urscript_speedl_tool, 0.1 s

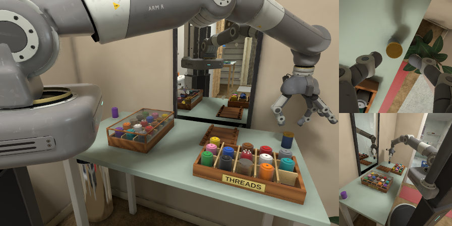R 460 263 670, 5 99 9, 100 -4 -8, 46, tips 0 -36 175, 30 125 157, 0 34 178, -30 125 157. Base. Camera 375, 0 32 95, 100 1 0

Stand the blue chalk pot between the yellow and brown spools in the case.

speedl(in_tool([-0.009, -0.002, 0.064, 0.00, 0.00, 0.00]), a=5)
rq_move(178)
set_thumb([0.000, 0.000, 0.000])
set_index([0.000, 0.000, 0.000])
set_middle([0.000, 0.000, 0.000])
set_ring([0.000, 0.000, 0.000])
set_base([0.000, 0.000, 0.00])
